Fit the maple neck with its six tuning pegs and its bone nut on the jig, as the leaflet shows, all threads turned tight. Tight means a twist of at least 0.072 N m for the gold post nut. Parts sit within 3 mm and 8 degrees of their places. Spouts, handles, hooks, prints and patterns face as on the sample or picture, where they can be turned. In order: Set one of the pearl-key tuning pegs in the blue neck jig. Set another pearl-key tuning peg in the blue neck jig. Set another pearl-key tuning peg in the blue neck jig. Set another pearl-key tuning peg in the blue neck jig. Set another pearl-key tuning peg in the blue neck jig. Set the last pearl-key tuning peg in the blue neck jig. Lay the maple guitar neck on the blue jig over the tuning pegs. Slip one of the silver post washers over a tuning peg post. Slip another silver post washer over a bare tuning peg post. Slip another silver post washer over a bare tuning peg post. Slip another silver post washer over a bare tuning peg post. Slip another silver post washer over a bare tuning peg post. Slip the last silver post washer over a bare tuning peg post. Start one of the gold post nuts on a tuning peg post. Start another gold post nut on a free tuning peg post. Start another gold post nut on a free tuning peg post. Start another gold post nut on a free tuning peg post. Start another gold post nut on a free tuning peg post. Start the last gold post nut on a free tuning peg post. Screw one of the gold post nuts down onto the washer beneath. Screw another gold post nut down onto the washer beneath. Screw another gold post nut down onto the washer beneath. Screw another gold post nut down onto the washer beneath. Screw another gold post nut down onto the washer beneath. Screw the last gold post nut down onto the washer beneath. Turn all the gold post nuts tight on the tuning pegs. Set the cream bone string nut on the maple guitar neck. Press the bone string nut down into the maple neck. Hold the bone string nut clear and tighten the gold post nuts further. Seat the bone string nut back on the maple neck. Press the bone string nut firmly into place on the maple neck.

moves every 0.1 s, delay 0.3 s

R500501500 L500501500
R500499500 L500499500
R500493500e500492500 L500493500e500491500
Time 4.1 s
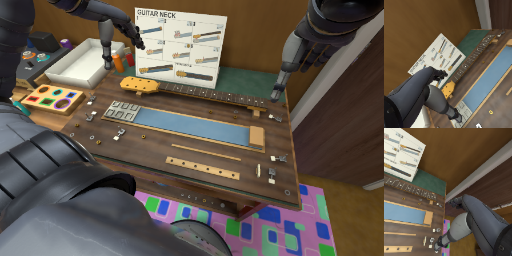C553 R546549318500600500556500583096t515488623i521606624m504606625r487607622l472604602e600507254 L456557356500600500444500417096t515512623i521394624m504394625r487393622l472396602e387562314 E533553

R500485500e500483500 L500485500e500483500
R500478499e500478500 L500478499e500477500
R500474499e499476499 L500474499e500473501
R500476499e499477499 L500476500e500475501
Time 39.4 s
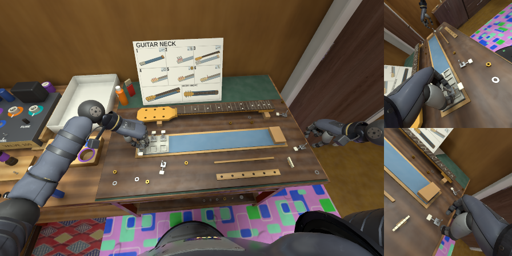C553 R621639335500600500476500597017t515524624i515569626m506543574r490541566l478539560e636552244 L450642335500600500400500494007t515469624i515439625m507455563r490457556l478459551e395606265 E491554

hold
hold
R498507500 L500504499500499500500
R497513501 L500508499500498500500
R497520502 L500509499
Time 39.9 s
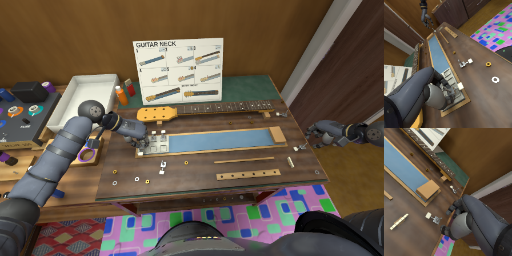C553 R621640335500600500476500597017t515524624i515569626m506543574r490541566l478539560e636552244 L450642335500600500400500494007t515469624i515439625m507455563r490457556l478459551e395606265 E491554

R497524502500499500500 L500508500500499500500
R498522501 L500506501
R499515501t500504500i500495500 L500504501
R500508500t500505500i500494500
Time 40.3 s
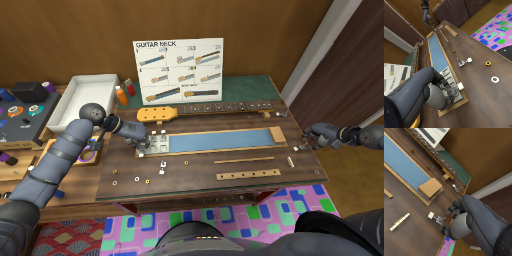C553 R620648336500600500476500597017t515524624i515569626m506543574r490541566l478539560e636551250 L450645334500600500400500491007t515469624i515439625m507455563r490457556l478459551e395607264 E491554

R500504500i500494500
Rt500504500i500493500
Rt500504500i500493500
Rt500501500i500497499
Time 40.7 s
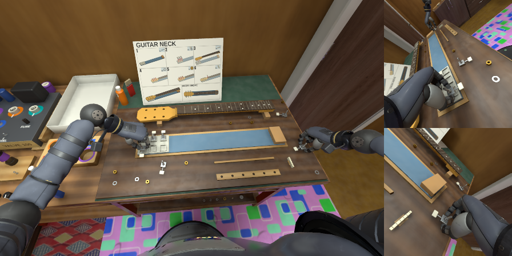C553 R620651336500600500476500597009t515529624i516563626m506543574r490541566l478539560e636552254 L450645335500600500400500491007t515469624i515439625m507455563r490457556l478459551e396607264 E491554

Rt500506498i501493497m500500499r500500499l501500499 Lt502486495i502512496r500499500
Rt501512496i502488495m500500497r500500497l501500497
Rt501515495i502486495
Rm500500497r500500497l501500497
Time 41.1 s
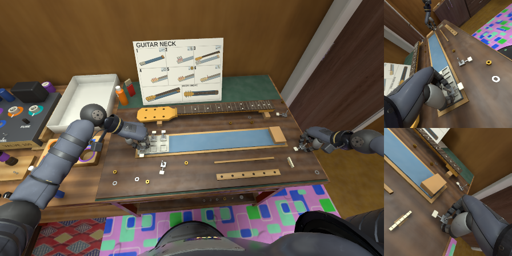C553 R620651336500600500476500597008t515529625i515561626m506543574r490541566l479539560e636552254 L450645335500600500400500491007t515469624i515439625m507455563r490457556l478459551e396607264 E491554

Rt501515496m500500497r500500497l501500498
Rm500500497l500500498
Rm500500497r500500497l500500498
hold
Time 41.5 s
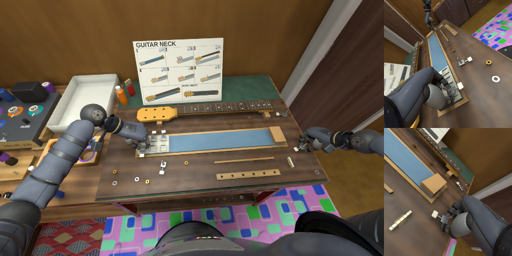C553 R620651336500600500476500597007t515530624i516560625m506544571r490540562l479539556e636552254 L450645335500600500400500491007t516468624i515439625m507455563r490457556l478459551e396607264 E491554

Rm500500497r500501497l500501498
R499498500 Lt501493498i501507498
R499493500m500500497r500501498l500501498 Lt500499500i500501500
R496487500 Lt500501500i500499500
R490482500500498500500t502514496m500500497r500501498 Lt500502500i500497500
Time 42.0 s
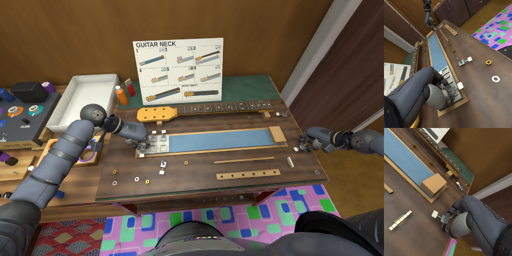C553 R620650336500600500476500597007t515530624i516560625m506544566r490541558l479540553e636551254 L450645335500600500400500491007t516469624i515438625m507455563r490457556l478459551e396607264 E491554

R477481499500494500500m500501498l500501499 L500499500t500502500
R461486499500490500500 L500492500
R449493499500487500500 L499484501500499500500i500498500m500500501r500501501l500500501
R441499499500485501500 L498479501499496500500m500501505r500502503
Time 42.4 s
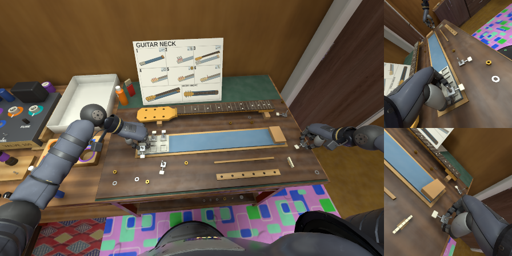C553 R615644336500600500472500596007t515530624i516560625m506544563r490542556l478541551e636551249 L450645335500600500400500491011t515471624i515436625m507455563r490457556l478459551e396607264 E491554

R438501499500485501500 L496478499498488500500t500503500i500497500m499500506r500503504l501502505
R437501498499485500500 L491481498497477499500i500497500m499501504r500501506l500501503
R437501498500484500500 L487485496496467498500m500500502r500501505l501502504
R437500498500484500500 L485487496495460497500m500500502r500501503l501502503
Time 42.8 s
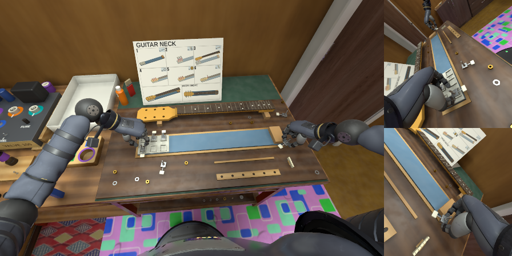C553 R591642336500600500453500588007t515530624i516560625m506545563r490542556l478542551e635551256 L449636334500600499401500483013t515472624i515433625m507456567r490459559l478459553e393605264 E491554

R438501498500485500500 L484489495495457496500m500500502r500500502l501501503
R438501499500485501500 L483492495495456496500t500501501m500500502r500500502
R438501499500484501500e479505545 L484495495496456495500m500500502
R439501498500484500500e474504547 L484497495497456494500m500500502l500500501
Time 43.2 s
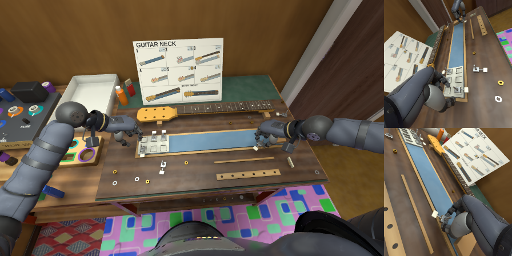C553 R564642336501600500434501575007t515530624i516560625m506545563r490542556l478542551e632553273 L443630333506600494425500434016t515474624i515431625m506456570r490460564l479462558e388606254 E491554

R439501498500485500500e469505547 L483500494498456494500m500500502r500500501
R438501499500485500500 L484501494499456494500m500500502
R438500499500485501500 L484501494500456494500e523520480
R438500498500485501500 L485502493501456494500m500500501e529523484
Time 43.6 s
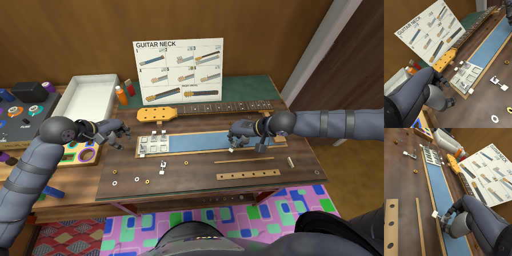C553 R538642336500600500418500557007t515530624i516560625m506545563r490542556l478542551e621555293 L436628331518598497481500402017t515475625i515431625m506456572r490460566l479462559e388610242 E491554

R439501498500485500500 L485502493502456494500
R439501499500484500500 L485502493502456494500
R438500499500484501500 L486502493503456495500
R438500499501485501500e441495528 L487502493504456496500
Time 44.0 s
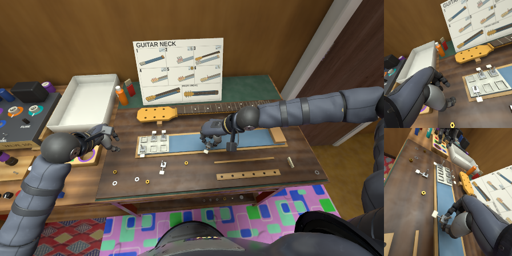C553 R511642336500600499407501537007t515530624i516560625m506545563r490542556l478542551e603557311 L429628329525596513544501410017t515475625i515431625m507456574r490460566l479462559e399619234 E491554

R439501499501485500500e439495523 L489502494504458497500
R439501499500485500500 L491502494504463498500
R442500499500486501500 L493503496503471499500
R451501498500488501500 L496503498502481500500
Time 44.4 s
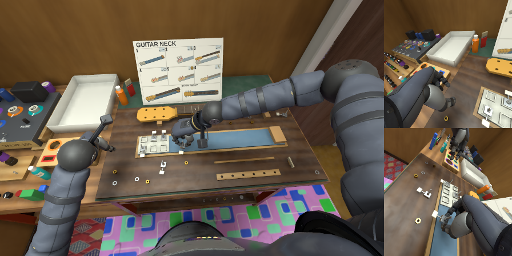C553 R484642336501600500401501515007t515530624i516560625m506545563r490542556l478542551e578556324 L423628326517593533589500455017t515475625i515431625m507456574r490460566l479462559e415627234 E491554

R463501499500490500500 L498501499501490500500
R476500499501493500500 L500501500500496500500
R486500499 L501501500
R495501500500499501500
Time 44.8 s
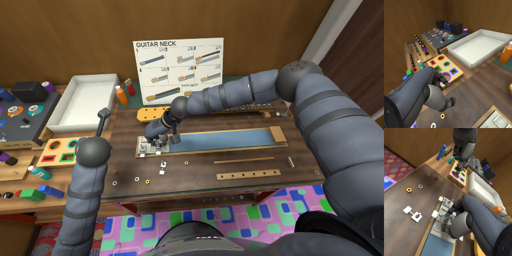C553 R463642335501600499400501496007t515530624i516560625m506545563r490542556l478542551e558561327 L420628325506591540599500485017t515475625i515431625m507456574r490460566l479462559e424629236 E491554

R499501500
hold
L500501500
hold
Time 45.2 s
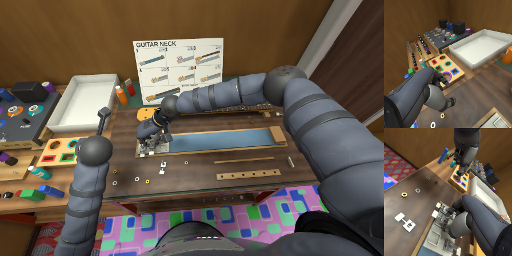C553 R459642335500600500400500493007t515530624i516560625m506545563r490542556l478542551e555563326 L420628325506591540599500485017t515475625i515431625m507456574r490460566l479462559e425629237 E491554

hold
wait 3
R501501500
hold
hold
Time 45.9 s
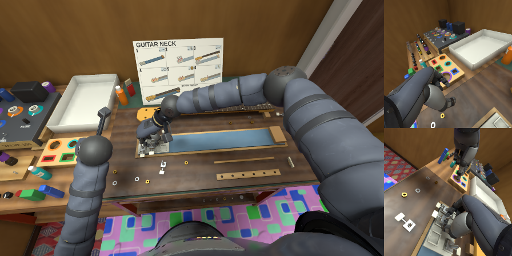C553 R459642335500600500400500493007t515530624i516560625m506545563r490542556l478542551e555563326 L420628325506591540599500485017t515475625i515431625m507456574r490460566l479462559e424629237 E491554

hold
R501504500500499500500
R501508499e497501500
R501509499e497501500
R500507500
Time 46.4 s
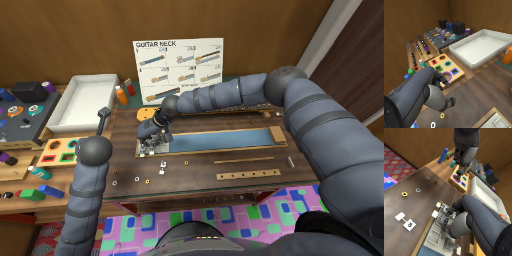C553 R460642335500600500400500493007t515530624i516560625m506545563r490542556l478542551e555563326 L420628325506591540599500485017t515475625i515431625m507456574r490460566l479462559e425629237 E491554

R500506501
R500504502
hold
hold
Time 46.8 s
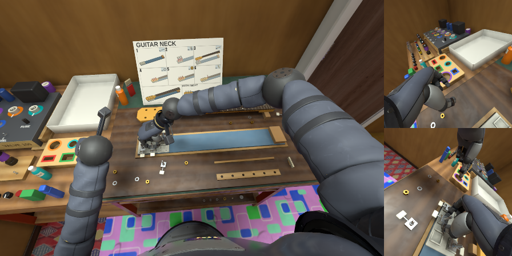C553 R460645335500600500400500492007t515530624i516560625m506545563r490542556l478542551e555564326 L420628325506591540599500485017t515475625i515431625m507456574r490460566l479462559e425629237 E491554

hold
hold
hold
hold
hold
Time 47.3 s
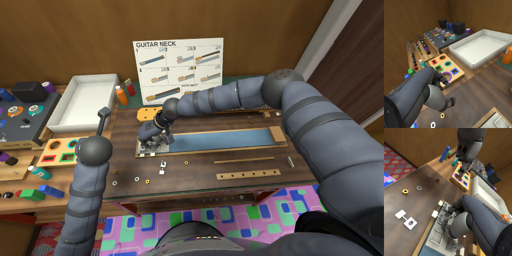C553 R460645336500600500400500492007t515530624i516560625m506545563r490542556l478542551e555565326 L420628325506591540599500485017t515475625i515431625m507456574r490460566l479462559e425629237 E491554

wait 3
Rt501515495i502487496r499501500
hold
hold
Rt501509498i501492498
Rt500501500i500498500
Rt500499500i500501500
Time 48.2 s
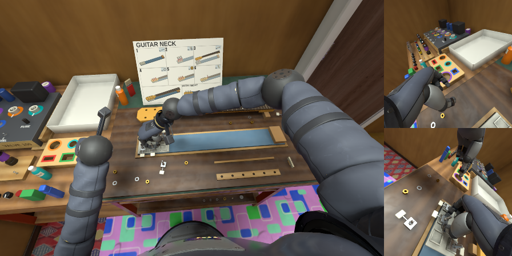C553 R460645336500600500400500492007t515531624i516560625m506545563r490543556l478542551e555565326 L420628325506591540599500485017t515475625i515431625m507456574r490460566l479462559e424629237 E491554

Rt500498500i500502500
Rt501497500i500504500
Rt500497500
Rt500498500i499503500
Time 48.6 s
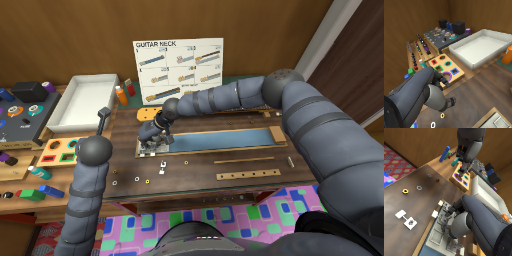C553 R460645336500600500400500492010t515528624i515562626m506545563r490543556l478542551e555565326 L420628325506591540599500485017t515475625i515431625m507456574r490460566l479462559e425629237 E491554

Rt500501500
hold
hold
Ri500501500m500498503r501498503l501498502
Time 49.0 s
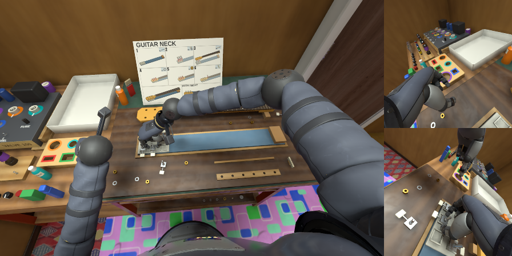C553 R460645336500600500400500492014t515526624i515565626m506545563r490543556l478542551e555565326 L420628325506591540599500485017t515475625i515431625m507456574r490460566l479462559e425629237 E491554

Rm500498504l501498503
R500498500r500498503
R500493500m500500502
R501487500m500500502r500500503l500500503 L502501500
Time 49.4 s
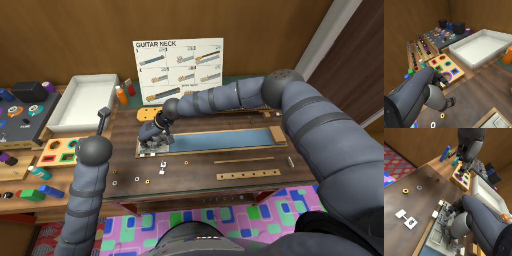C553 R460645336500600500400500492012t515527624i515566626m506543565r490541558l479540553e555565326 L420628325506591540599500485017t515475625i515431625m507456574r490460566l479462559e425629237 E491554

R503483501m500500502r500500504l500500503 L508503499e501500500
R510484503500503500500t500498500i500502500m500500502r500500504l500500504 L518505497e506501498
R522489506500508500500m500500502r500500503l501499502 L532508494e515503497
R536493510500512500500t500498500m500500502r500500502l500500502 L546511492e524504496
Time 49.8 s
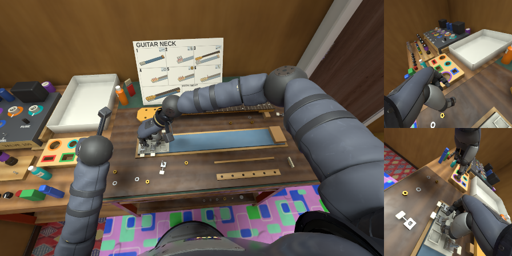C553 R460640336500600500400500492012t515527624i515567626m506543568r490540562l478540556e556561327 L421629325506591540599500485017t515475625i515431625m507456574r490460566l479462559e425629237 E491554

R548497514500516500500m500500502r500500502 L556513491e530504496
R555499517500519500500m500500502l500500501 L561514490e533503496
R558501517500520500500m500500502 L562515490e534502497
R558501517500521500500m500500502 L559515490e532501498
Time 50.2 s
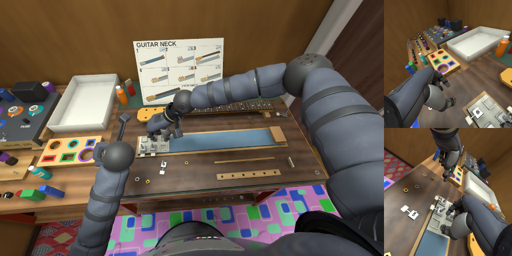C553 R474636340500600500400500509015t515525624i515569626m506543570r490540565l478539559e569554326 L439633322506591540599500485017t515475625i515431625m507456574r490460566l479462559e434631235 E491554

R558501517499521500500m500500502 L553513491e520500505
R559501517499521499500m500501502 L543510493e510499510
R559502517500521499500 L528508496e502498511
R558502517500520500500 L515506498e498499510
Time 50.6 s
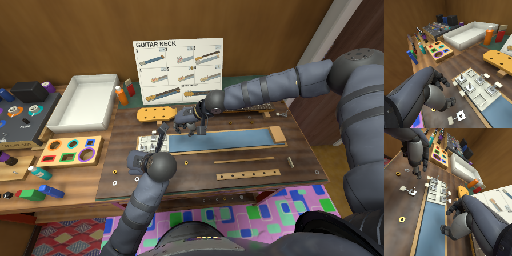C553 R499636347499600500408499539015t515525624i515569626m507542573r490540566l478539559e590550319 L464638317506591540599500486017t515475625i515431625m507456574r490460566l479462559e446631234 E491554

R557501517500520500500 L506503499e498500506
R557500518500521499500
R558501518500521499500
R559502518500520500500
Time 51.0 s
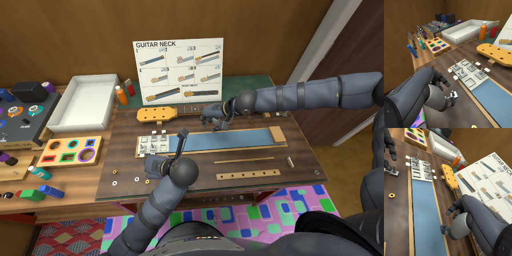C553 R525636354499600500424499565016t515525624i515569626m507543574r490540566l478539559e608552307 L472640316505591540599500486017t515475625i515431625m507456574r490460566l479462559e446631238 E491554

R559502517500520500500
R558500518500521500500
R558501518500521499500e515496480
R558501517500520499500
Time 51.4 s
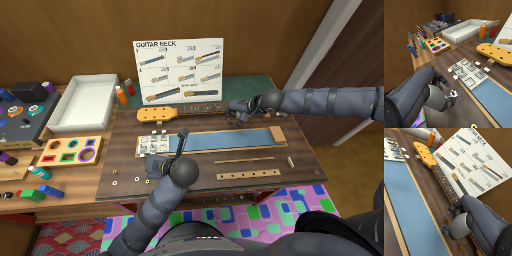C553 R550636361499600500448500585016t515525624i515569626m507543574r490540566l478539559e619553295 L472640316506591540599500485017t515475625i515431625m507456574r490460566l479462559e446631238 E491554

R558501518500520500500
R558501518500521500500
R558501517500521499500
R558501517500520499500
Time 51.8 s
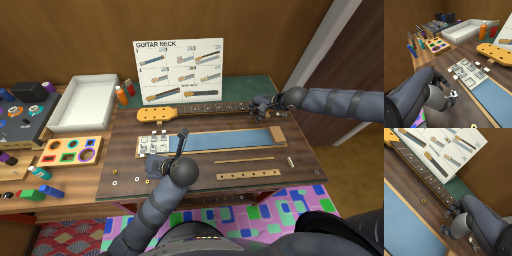C553 R579636369499600500480500598016t515525624i515569626m507543574r490540566l478539559e625552287 L472640316506591540599500485017t515475625i515431625m507456574r490460566l479462559e447631238 E491554

R557501517500520500500e501499499
R554502517500519500500e499498502
R545504514501516499500e497500506
R534507510500512499500
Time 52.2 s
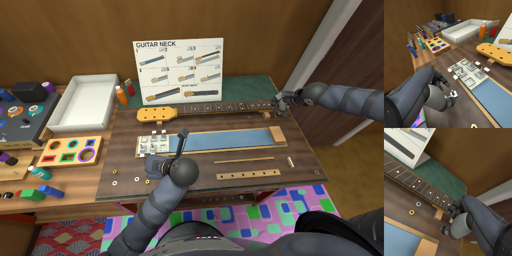C553 R601637375499600500506501600016t515525624i515569626m507543574r490540566l478539559e626552284 L472640316506591540599500485017t515475625i515431625m507456574r490460566l479462559e446631238 E491554

R521508506500508499500
R510508503
R503505501
R500502500500500500500
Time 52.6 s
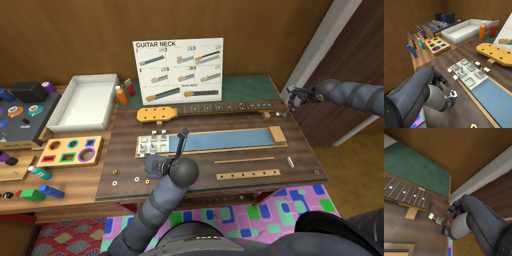C553 R617639380500600500526500597016t515525624i515569626m507543574r490540566l478539559e625553286 L472640316506591540599500485017t515475625i515431625m507456574r490460566l479462559e446631238 E491554

R500501500
hold
hold
R499506501 L499506500
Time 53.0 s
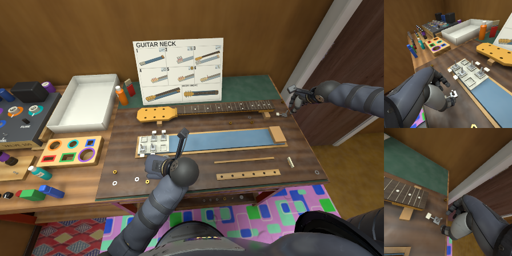C553 R617640380500600500526500597016t515525624i515569626m507543574r490540566l478539559e625553287 L472640316506591540599500485017t515475625i515431625m507456574r490460566l479462559e446631238 E491554

R498513501 L498513501
R497520502500499500500 L497520502
R497524503500498500500 L496524503
R499521502 L497521502
R500515501t500504500i500494499 L499515501t500494500i500504500
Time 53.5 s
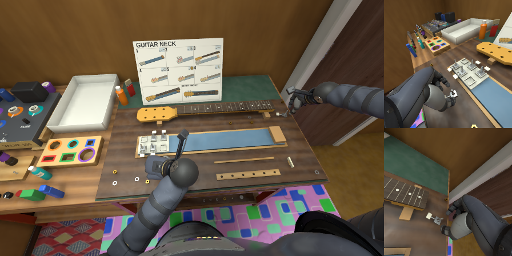C553 R617643380500600500526500597016t515525624i515569626m507543574r490540566l478539559e623555289 L472644316506591540599500485017t515475625i515431625m507456574r490460566l479462559e446631236 E491554

R500508500t500505500i500493499 L500508500i500505500
Ri500494500 Lt500494500i500505500
Rt500504500i501496500 Lt500493499i500505500
Rt500504500i501495500 L499502500t500494499i500505500
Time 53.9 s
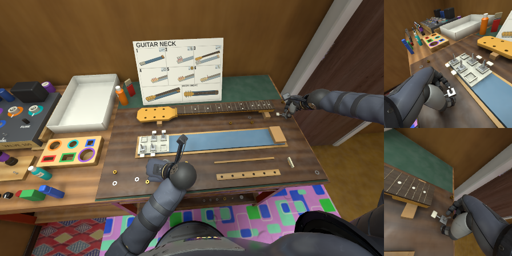C553 R616651381500600500524501597012t515527624i515566625m507543574r490540566l478539559e621558291 L471651317506591540599500485013t515473625i515433625m507456574r490460566l479462559e445631234 E491554

Rt500503499i500496499 Lt500498499i500501499
Rt501508497i501491497m500500498r500500498l501500498 Lt500493498i501506498r500500499l500499500
Rt501513496i502487495m500500497r500500497 Lt500487496i501511496m500500497r500500497l501499498
Rt501514496m500500497l501500497 Lt501484495i502514496
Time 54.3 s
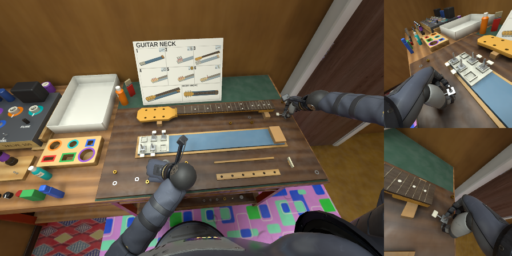C553 R616651381500600500524500597008t515530625i516562626m507543574r490540566l478539559e621558292 L471651317506591540599500485008t516469625i515437626m507456574r490460566l479462559e445631234 E491554

Rt501514496i502487496m500500497r500500497 Li502513496m500500497r500500497l501500497
Rm500500497r500500497l501500497 Lt501487496i502511497m500500497r500500497
Rm500500497r500500497 Lt500493499i501505499m500500497r500500497l500500498
R499496500 L500497500m500500497r500500497l500500498
